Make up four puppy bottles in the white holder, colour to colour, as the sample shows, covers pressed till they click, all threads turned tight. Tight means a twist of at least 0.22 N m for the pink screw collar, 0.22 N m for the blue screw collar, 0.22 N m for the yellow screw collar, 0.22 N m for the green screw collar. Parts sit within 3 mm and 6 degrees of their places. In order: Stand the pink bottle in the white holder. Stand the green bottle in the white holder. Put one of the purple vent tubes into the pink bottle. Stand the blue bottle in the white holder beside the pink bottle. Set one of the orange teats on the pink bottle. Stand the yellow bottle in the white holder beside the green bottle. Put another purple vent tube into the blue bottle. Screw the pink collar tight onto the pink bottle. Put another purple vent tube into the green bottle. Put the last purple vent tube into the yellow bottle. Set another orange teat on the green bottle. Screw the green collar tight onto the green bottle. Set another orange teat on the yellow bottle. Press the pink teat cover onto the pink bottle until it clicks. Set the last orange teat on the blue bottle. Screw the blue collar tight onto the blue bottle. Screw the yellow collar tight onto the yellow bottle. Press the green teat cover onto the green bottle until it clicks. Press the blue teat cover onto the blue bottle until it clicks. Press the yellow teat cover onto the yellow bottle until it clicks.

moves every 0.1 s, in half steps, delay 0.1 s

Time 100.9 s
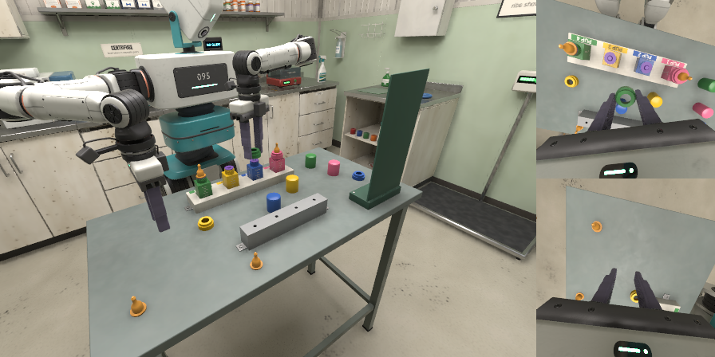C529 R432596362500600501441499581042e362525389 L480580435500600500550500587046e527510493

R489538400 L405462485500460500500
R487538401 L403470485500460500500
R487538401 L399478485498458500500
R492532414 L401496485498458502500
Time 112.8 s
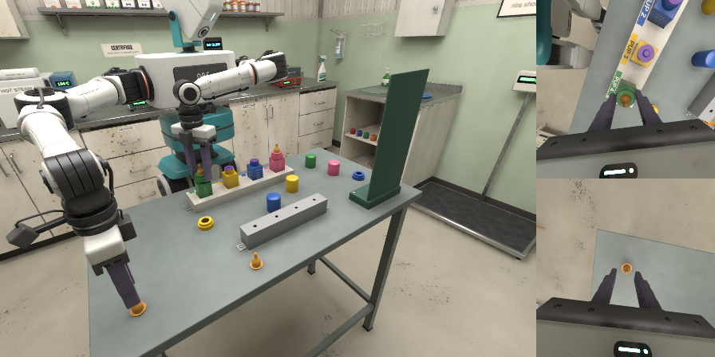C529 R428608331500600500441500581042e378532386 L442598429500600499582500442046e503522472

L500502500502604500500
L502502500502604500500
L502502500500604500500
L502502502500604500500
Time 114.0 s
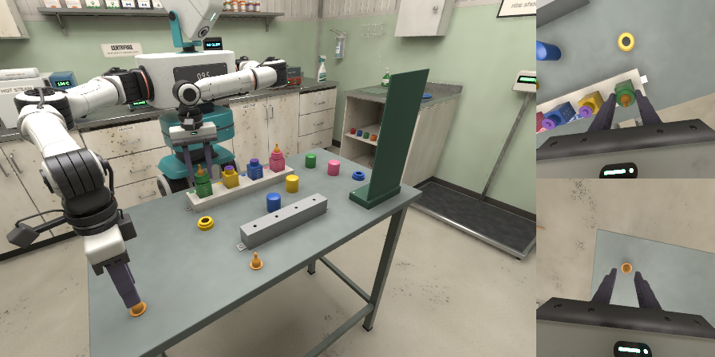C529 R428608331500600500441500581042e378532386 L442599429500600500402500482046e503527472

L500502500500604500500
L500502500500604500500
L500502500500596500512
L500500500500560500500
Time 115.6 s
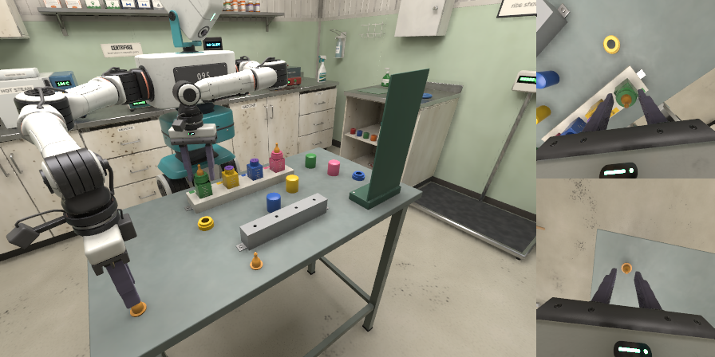C529 R428608331500600500441500581042e378532386 L442599429500600500403500475058e503526472

L500500500500394500500
L500500500500394500500
L500500500500394502500
L500500500500394502500
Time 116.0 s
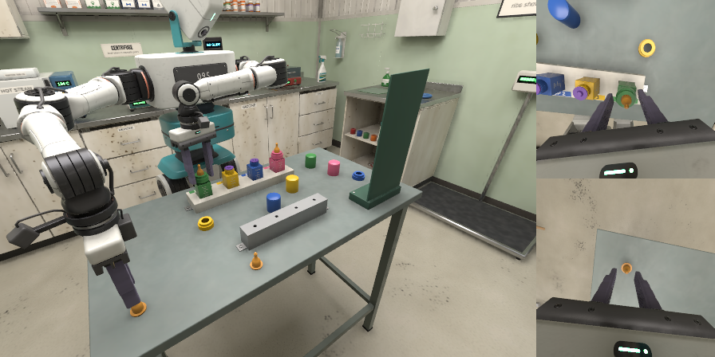C529 R428608331500600500441500581042e378532386 L442599429500600500450500413058e503525472

L500500500500402500500
L500500500500438500500
L500500500500478500500
hold
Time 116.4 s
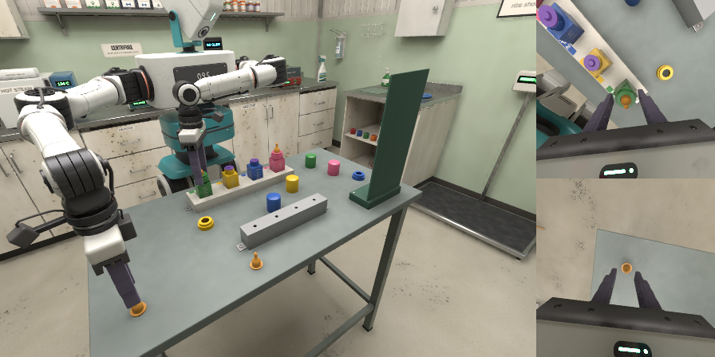C529 R428608331500600500441500581042e378532386 L442599429500600500505500400058e503525472

L500500500500500500460
L500500500500500500460
L500500500500500500460
L500500500500502500460
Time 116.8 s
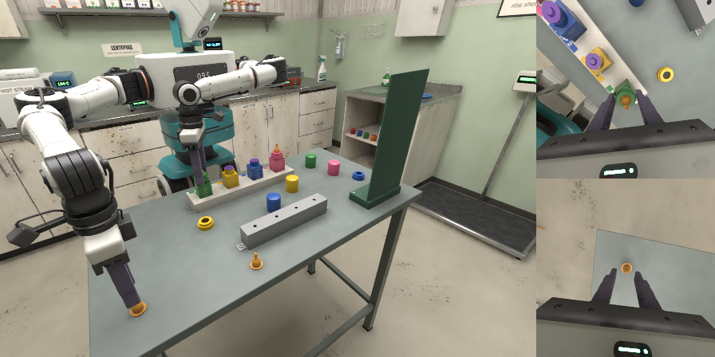C529 R428608331500600500441500581042e378532386 L442599429500600500506500400046e503525472

L500500500500508500490
L500500500500536500490
L500500500500568500490
L500500500500586500500
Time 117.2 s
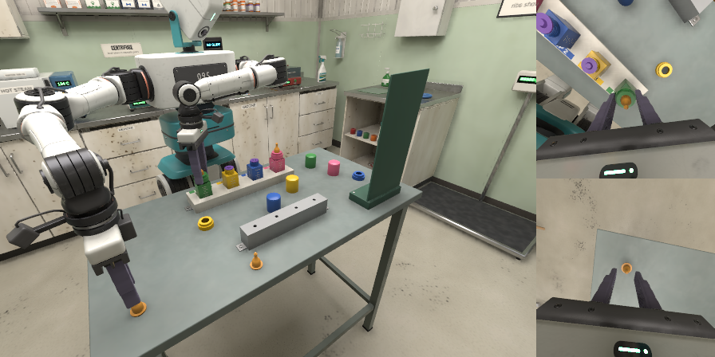C529 R428608331500600500441500581042e378532386 L442599429500600500479500402046e503525472

L500500500500588500500
L500500500500588500500
L500500502500588500500
L500500502500588500500
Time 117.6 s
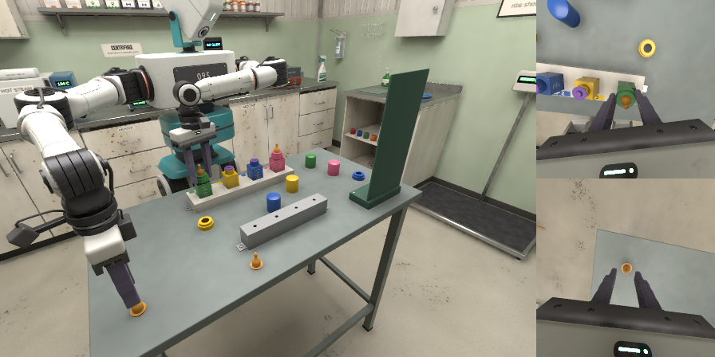C529 R428608331500600500441500581042e378532386 L442599428500600499423499436046e503526472

L500500502502586498500
L500502502502574498500
L500500502500558500500
L502500502500544500500
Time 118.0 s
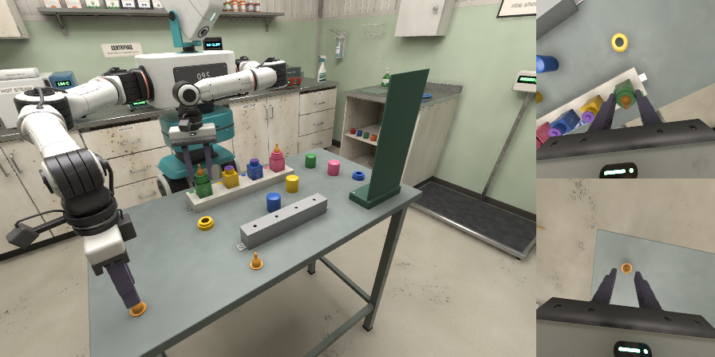C529 R428608331500600500441500581042e378532386 L442599428500600499401500485046e503527472

L502500502502534500500
L502500502502528498500
L500500500500492500500
hold
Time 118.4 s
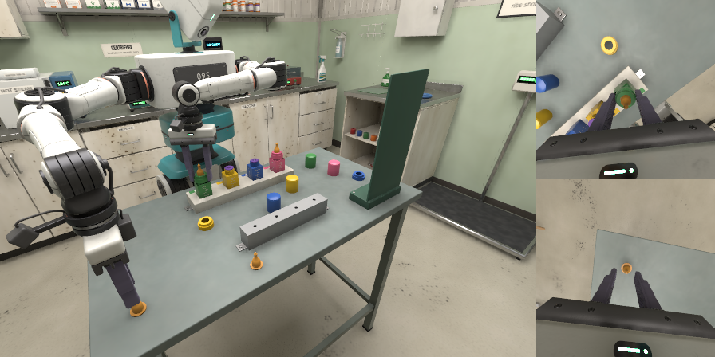C529 R428608331500600500441500581042e378532386 L442599428500600500400500495046e503527472

hold
hold
hold
R498514502
R496528504
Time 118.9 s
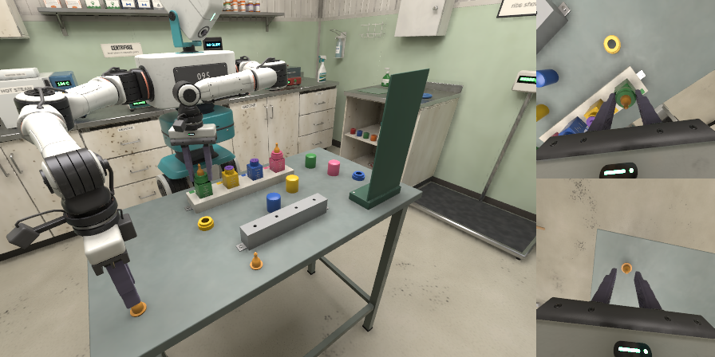C529 R428609331500600500441500581042e378532386 L442599428500600500400500493046e503527472

R496540504
R500544502
R500540500
R500532498
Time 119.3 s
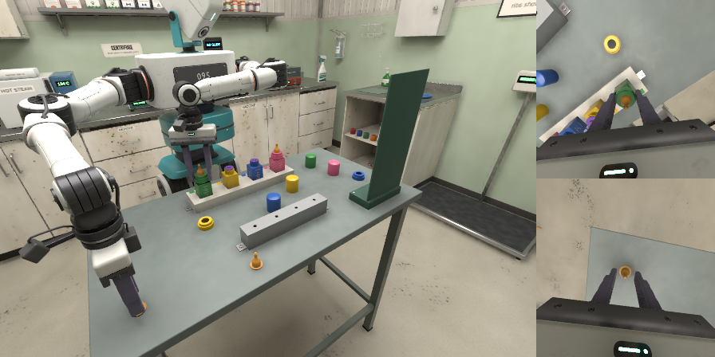C529 R427618331500600500441500581042e378536386 L442599428500600500400500492046e503527472

R500518500
R502506500
hold
R500500500500500500474 L500500500500500500521
hold
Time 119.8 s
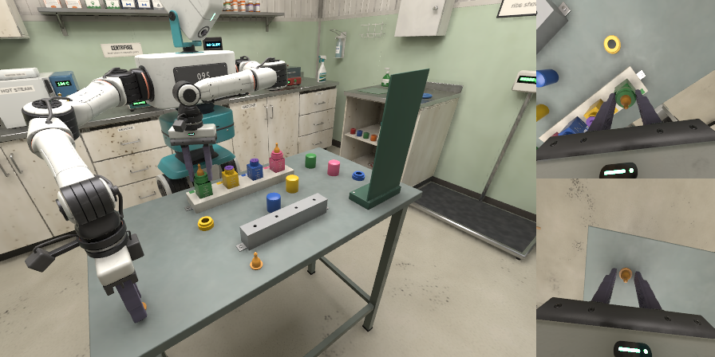C529 R427620331500600500441500581042e379537387 L442599428500600500400500492046e503527472

hold
hold
hold
hold
hold
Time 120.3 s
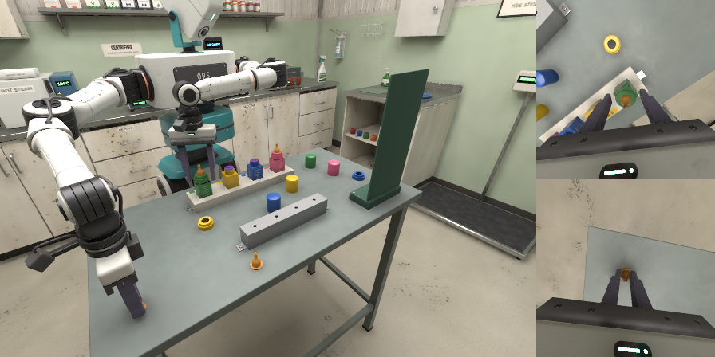C529 R427620331500600500441500581021e379537387 L442599428500600500400500492067e503527472

hold
R503476512 L500466500
R507452528 L502430502500498500500
R517446553 L514410507500490500500
R526456579 L531410513500480500500
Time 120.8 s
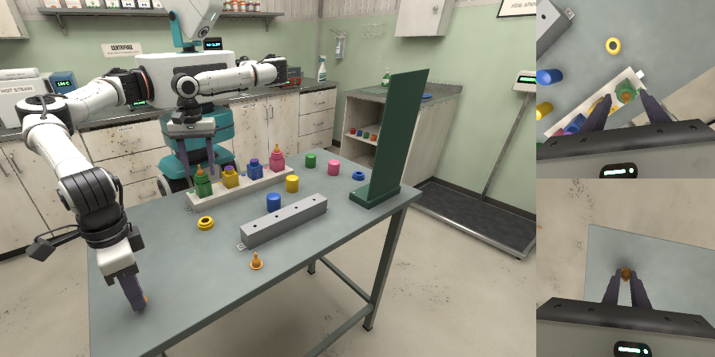C529 R429614336500600499441500581021e373533387 L442589429500600500400500491067e504521473

R531466593 L561432523500472500500
R531472597 L588464534500470500500
R531476599 L600492537500470500500
R531478599 L602510539502468500500
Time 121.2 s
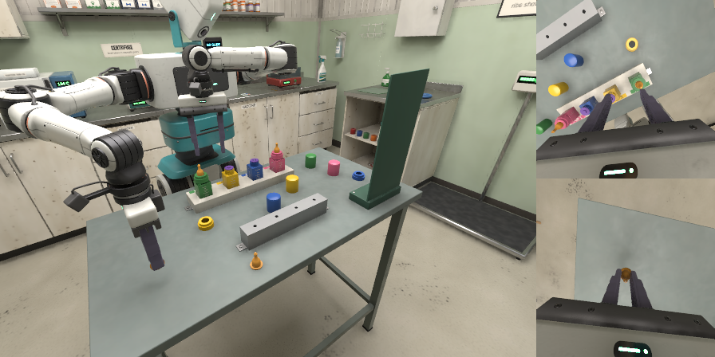C529 R435606355500600499441501581021e367530387 L457577434500600498404499471067e518516483

R531478599e502486500 L602520539502468500500
R533476599e506480500 L602526537502468500500
R533478599 L602530537502468500500
R531478599 L600530537502468500500
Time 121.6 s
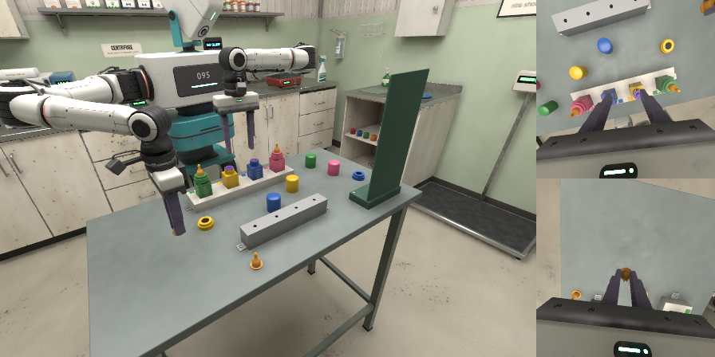C529 R442601377500600499441501581021e368526387 L479582443499600499414499448067e534520499

R531478599 L600528537502470498500
R531478597 L600530539502470498500
R531478597 L600530539500468500500
R533478597 L600528537500468500500
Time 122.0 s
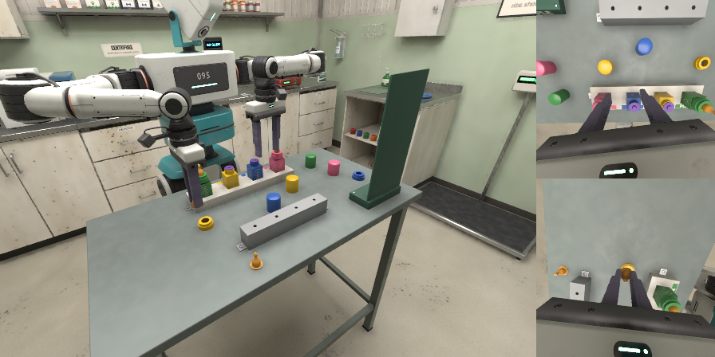C529 R448597398500600499441501581021e375524387 L501588451499600499429499430067e544525517

R531478599 L600528537502468498500e524508577
R531476597e562476505 L602530537502470498500
R531476597 L600528537500470498500
R531480599 L600528537500468500500
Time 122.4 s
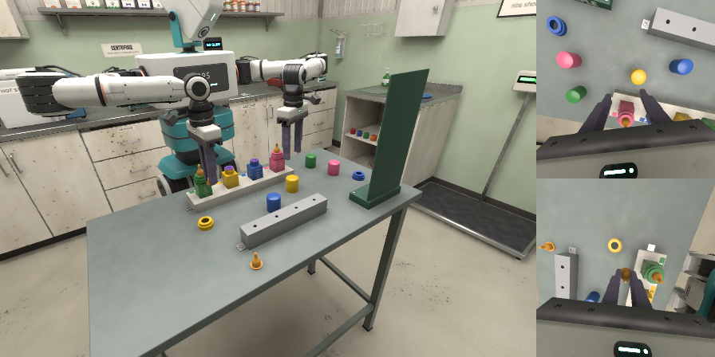C529 R455592419500600499441501581021e389520388 L523594460500600500447499415067e548527533

R531484597 L600530537500468500500
R530490589 L600530537500468498500
R521506565 L600528537500468498500
R512520537 L598528537502470500500
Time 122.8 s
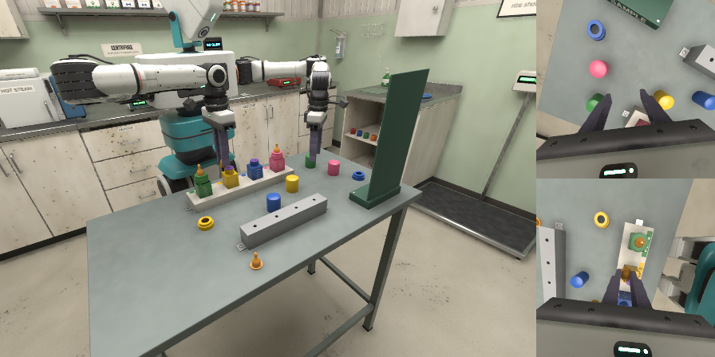C529 R461589440500600499441500581021e405517392 L545601468500600499470499405067e549531544

R505518514 L580522530502476500500
R500510502 L557516521500482498500
R500504500 L531508511
R500502500
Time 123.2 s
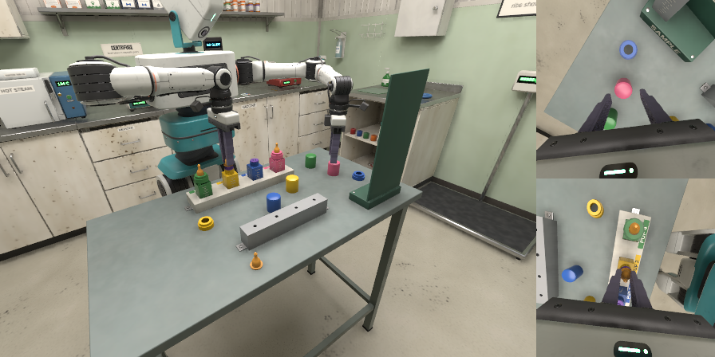C529 R462592443500600500441500581021e407519392 L560605474499600500486500401067e549532548

hold
hold
hold
R500502498 L500512500
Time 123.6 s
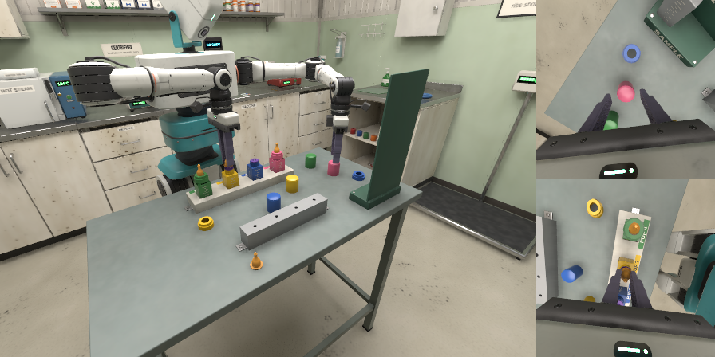C529 R462592443500600500441500581021e407519392 L561605474500600500486500401067e549532548

R500504496 L500524498
R500508498 L500534498
R500510500 L500538500e500508496
R500508500 L500534500e500502498
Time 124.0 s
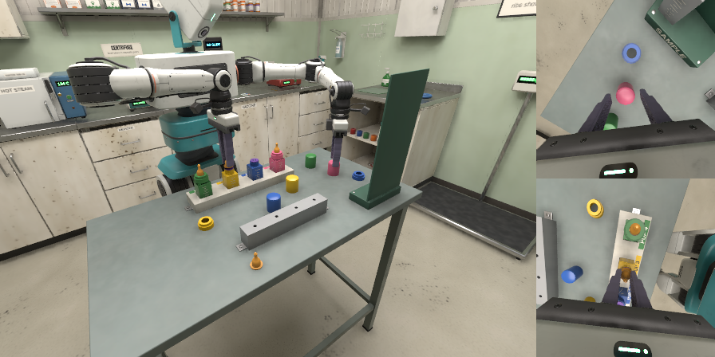C529 R462593442500600500441500581021e407520392 L561611474500600500486500401067e549534547

R500506500 L500528500e500502498
L500516500e500506498
hold
hold
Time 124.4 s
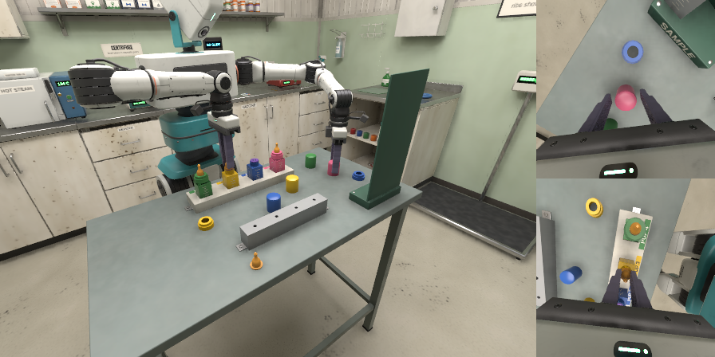C529 R462594442500600500441500581021e407520392 L561616474500600500486500401067e549535547

hold
R500500500500500500521 L500500500500498500460
L500500500500498500460
L500500500500500500460
L500500500500500500460
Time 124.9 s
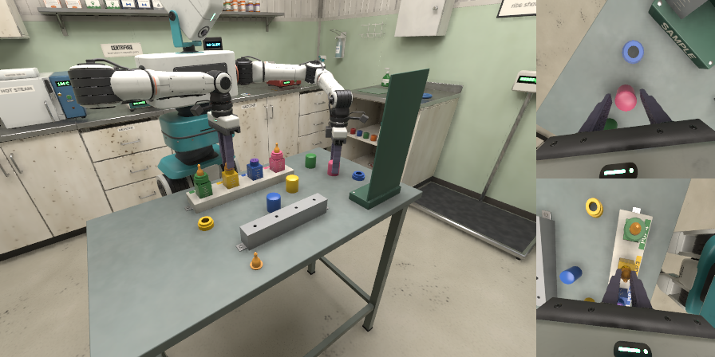C529 R462594442500600500441500581029e407520392 L561616474500600500486500401045e548535547

L500500500500500500490
L500500500500500500490
L500500500500500500490
L500500500500500500490
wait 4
R500466500 L490470498
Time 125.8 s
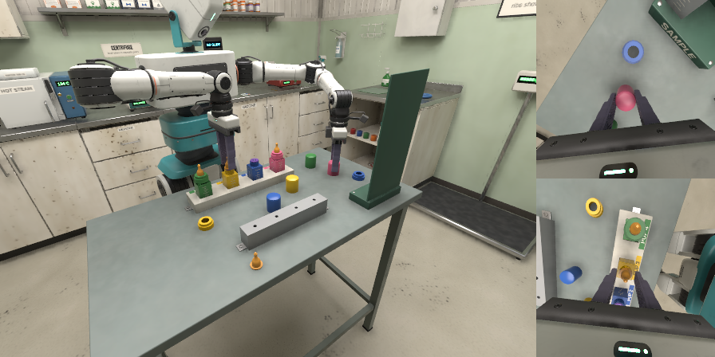C529 R462594442500600500441500581042e407520392 L561616474500600500486500401042e548535547

R500432498500502500500 L478438497
R505414486500512498500 L456422498
R510416467500522498500e476454503 L434424497
R519446437500528500500 L422428496
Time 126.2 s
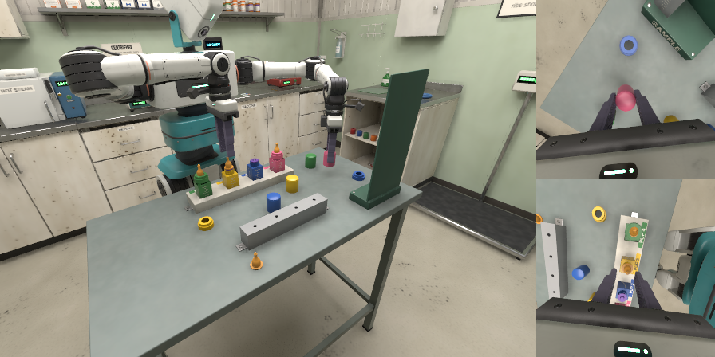C529 R463578439501600500448501585042e403512393 L552601473501600499487499401042e548530549

R528482411500530500500 L416430494
R531514398500532498500 L416434494
R531532398498532498500 L414434494
R531540402498532496500 L412436494
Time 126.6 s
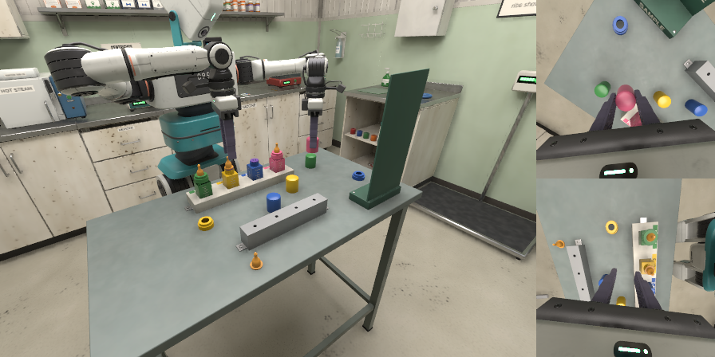C529 R470579416501600500472501596042e399514391 L531584472501600499487500401042e548525546

R531546404498532496500 L412440494e496466464
R529548402498532496500 L408450493e494462458
R529550402498532496500 L404464493
R531550404498532496500 L416502494
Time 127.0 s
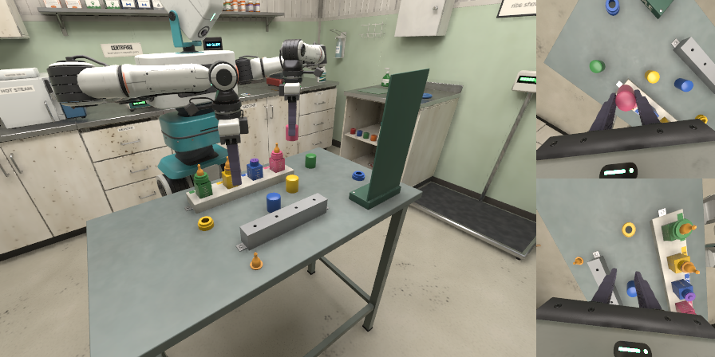C529 R476588397503600499494501600042e399520390 L513575471501600500487500401042e547518537

R531550404498532496500 L436538497
R531550404500532496500 L464556498
R531550404500532496500 L486554499
R531550406498532496500 L498536500
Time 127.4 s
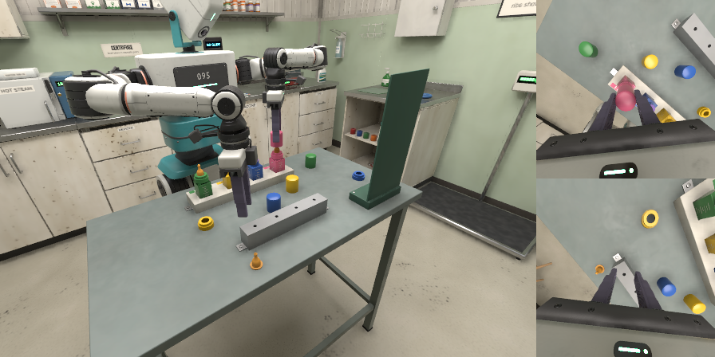C529 R482599376505600499518500598042e405527391 L504585470500600500487500401043e547521531

R532548408498530496500 L502516500
R526540425498526498500
R519528445498518498500
R513516471498510498500 L500500500
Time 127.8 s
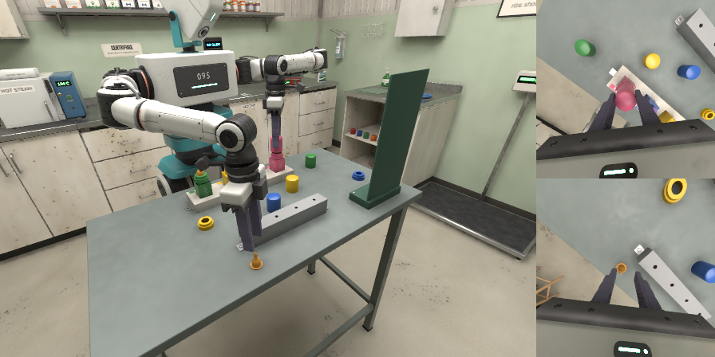C529 R488607360506600498537500593042e417533396 L504587470500600500487500401045e547522532

hold
hold
R502500500
hold
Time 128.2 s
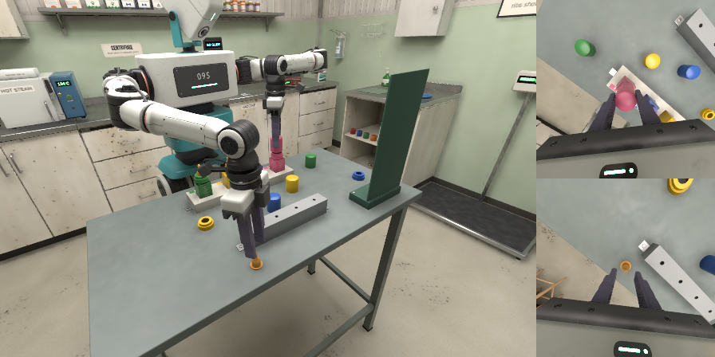C529 R488608359506600497538500592042e418534397 L504587470500600500486500401045e547522531

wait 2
L502502500
L502506498500504500500
L502508498500516500500
L500510500500528500500
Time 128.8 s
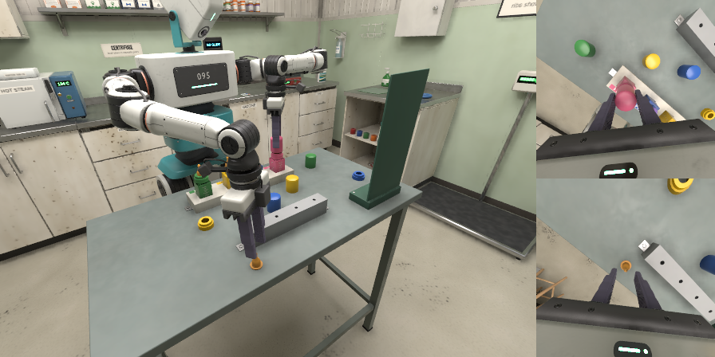C529 R488608359506600497538500592042e419534397 L504588470500600500484500401045e547523531

L500508500500536500500
L500506500500534500500
L500504500500520500500
L500502500500508500500
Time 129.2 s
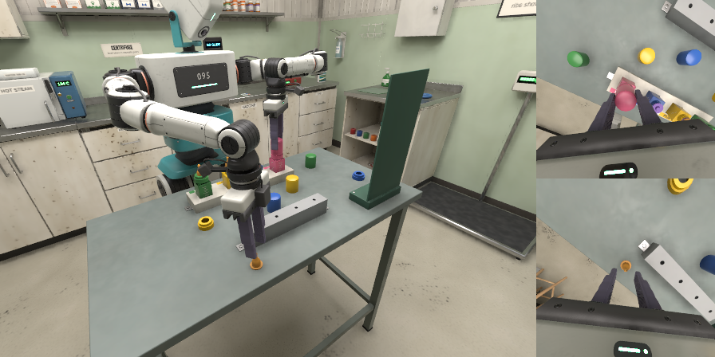C529 R488608359506600497538500592042e419534397 L504589470500600500461500408045e548524531

hold
hold
L500506500
L500514500
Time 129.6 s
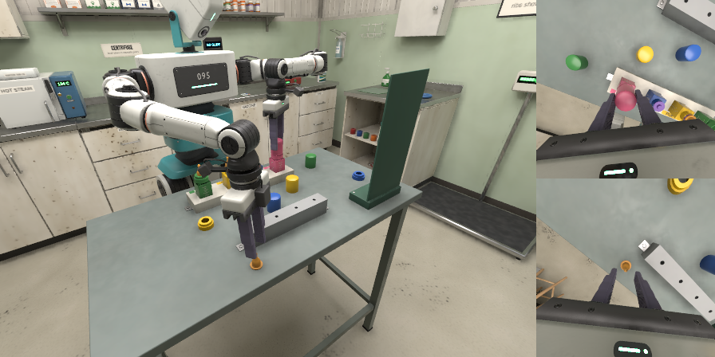C529 R488608359506600497538500592042e419534397 L504590470500600500459500409045e548525531

L500516500
L500518500
L500522500
hold
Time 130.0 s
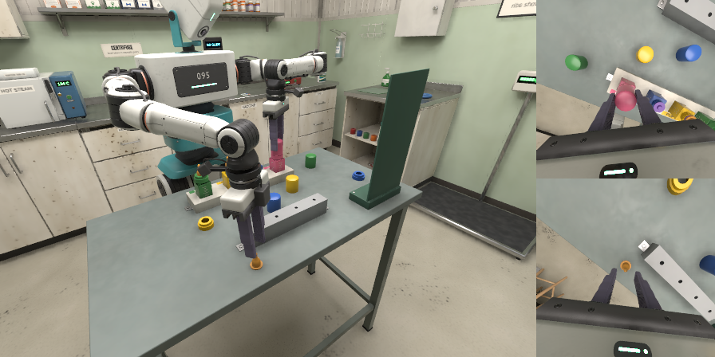C529 R488608359506600497538500592042e419534397 L504590470500600500459500409045e548525531

L500522500
hold
hold
R500514500 L500514500
R498530500 L500506502e500492504
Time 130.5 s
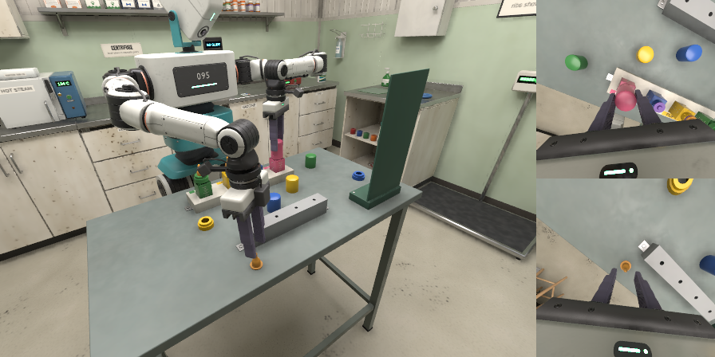C529 R488608359506600497538500592042e418534397 L504590470500600500459500409045e548525531

R498542500 L500502500e500494502
R498542500 L500500500e500498500
R500538500
R500532500
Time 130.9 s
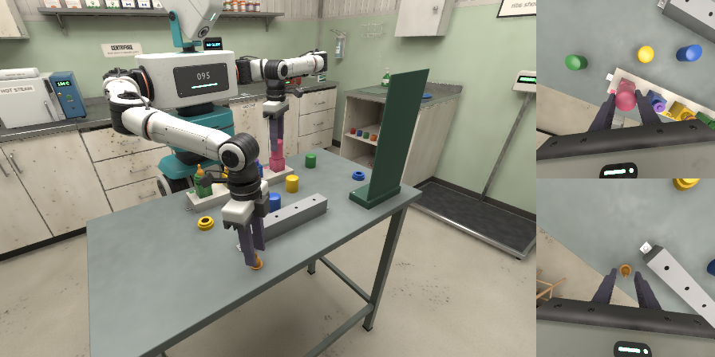C529 R488617359506600497538500592042e419538397 L504590470500600500459500409045e548524531

R500520500
hold
hold
R500500500500500500475 L500500500500500500521
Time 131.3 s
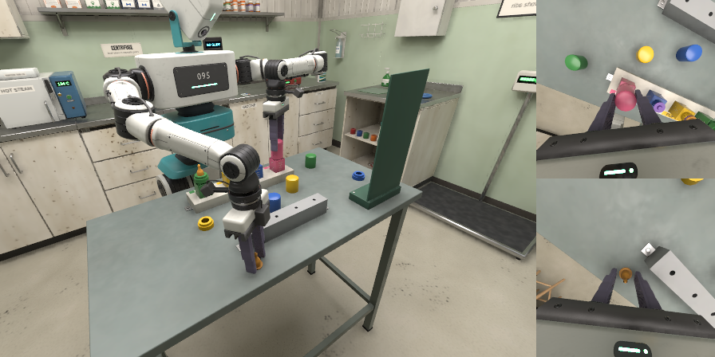C529 R488620359506600497538500593042e419540398 L504590470500600500459500409045e548524531

hold
hold
hold
hold
hold
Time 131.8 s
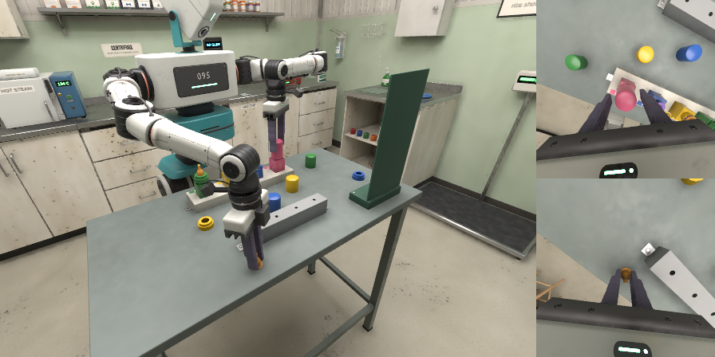C529 R488620359506600497538500592021e419540398 L504590470500600500459500409066e548524531

R500500500500500500495
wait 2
R500468506500496500500 L500470500500494500500
R501434516500490500500 L504440502500486500500
R498418540500486500500 L524430503500470500500
R495422566500484500500 L548438504500454500500
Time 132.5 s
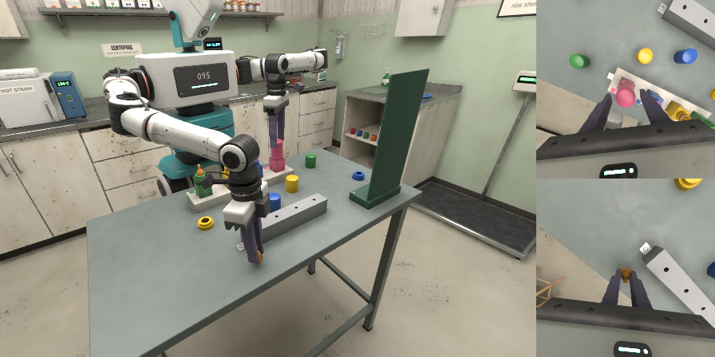C529 R488611362506600497534500594021e415533395 L505582470500600500466500406066e547520533

R496436588502482500500e459456482 L574468502500446500500
R495452600502482502500e469464489 L590502502502446500500
R495466606502482502500e482470495 L596528499502446500500
R495474608502482502500 L594540499500444500500
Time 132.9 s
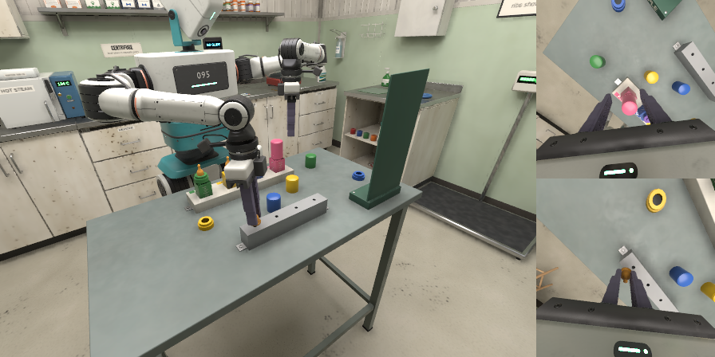C529 R487598381507600497521501598021e407525392 L522577470499600500506500400066e548520541

R496478612502482502500 L590548498500444498500
R496482614502482500500 L588552496500444498500
R496486612502482500500 L588554494500444498500e502516504
R496486612502484502500 L588552492500444498500e500512500
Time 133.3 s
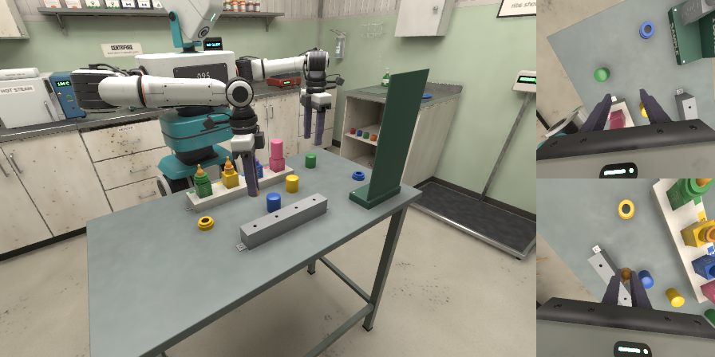C529 R485593405507600498507501600021e407521392 L542588470499600500547501412066e549525544

R496484612502482502500 L586554490498444498500
R494484612502482500500 L585552486498444498500
R498480612502482500500 L585550486500444498500
R496486612502482500500 L585554486500446498500
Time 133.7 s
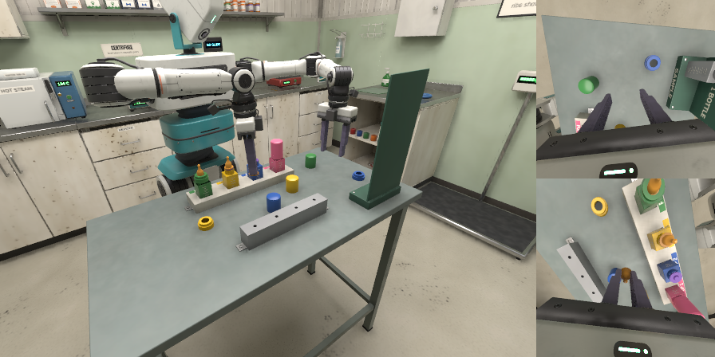C529 R484590430507600500494501600021e414519396 L561599468499600500580501439066e549529541

R495490610502482500500 L585554482500450498500
R495496602502484500500e548486530 L581552480500458498500
R498510574500488500500 L565542483500476496500
R498522544500492500500 L545530488498492496500
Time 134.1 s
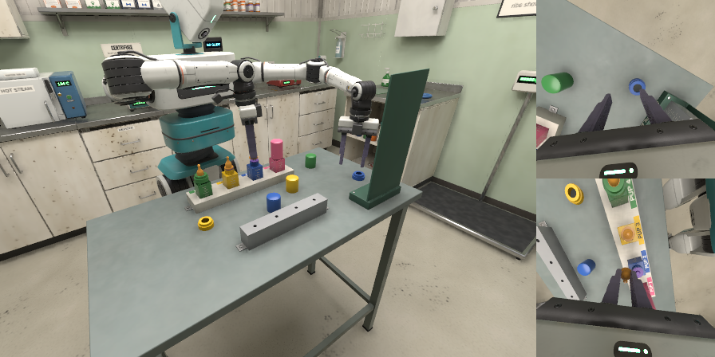C529 R483588453507600501481501598021e424516402 L579610465499600501595501470066e548533530

R499522520502496500500 L524518493
R500510504
R500504498
hold
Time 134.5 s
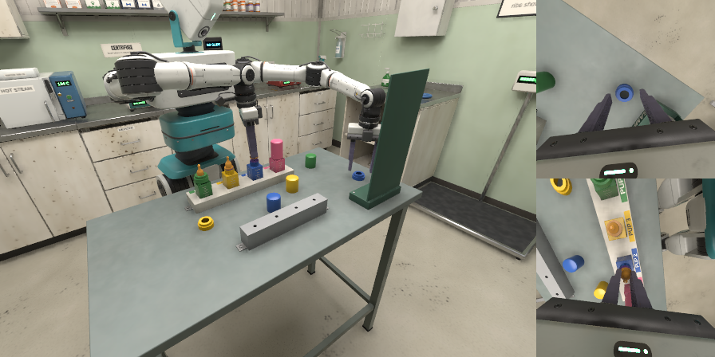C529 R483592456507600501479500598021e425518402 L583613463500600500596500472066e547535529

hold
hold
hold
R500502500 L498516500
R500504500 L496530500
